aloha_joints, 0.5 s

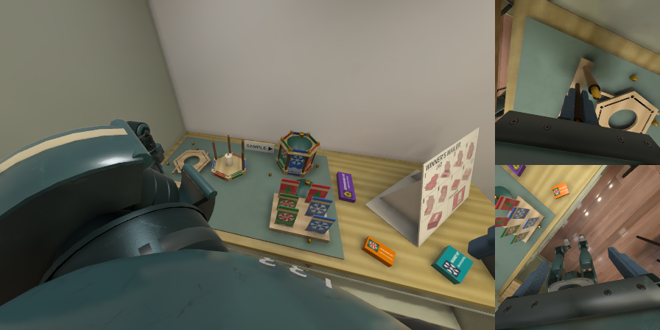R joints 120 41 -88 119 -60 97 -99, 330 -125 398, 0 0 -100, 0 -100 0, 110. L joints 119 129 -121 87 -107 82 -82, 128 667 83, 0 0 -100, 73 69 0, 11. Torso joints 482. Base. Head 48 44. Camera 84 61 594, 48 54 -69, 74 -67 0
[2.070, 2.243, -2.119, 1.526, -1.873, 1.423, -1.424, 0.10, 2.089, 0.710, -1.544, 2.084, -1.046, 1.688, -1.730, 1.00, 0.482, 0.000, 0.000, 0.000, 0.838, 0.766]

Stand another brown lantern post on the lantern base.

[2.024, 2.222, -1.995, 1.634, -1.845, 1.539, -1.393, 0.00, 2.089, 0.709, -1.544, 2.082, -1.046, 1.688, -1.731, 1.00, 0.482, 0.000, 0.000, 0.000, 0.838, 0.766]
